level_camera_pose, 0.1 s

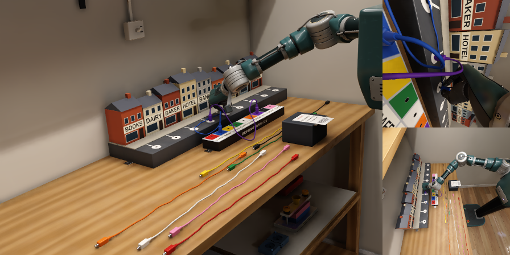R 91 480 1601, 33 70 64, -90 4 43, 0, tips 13 38 124, 16 59 127, 7 45 63, -10 43 56, -22 42 51. Base. Camera 550, -3 32 95, 100 8 0
R523620650533570564410504543000t500500500i500500500m500500500r500500500l500500500 B500500500

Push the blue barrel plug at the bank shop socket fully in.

R523620650532569565409502542000t503514496i503480492l500500499
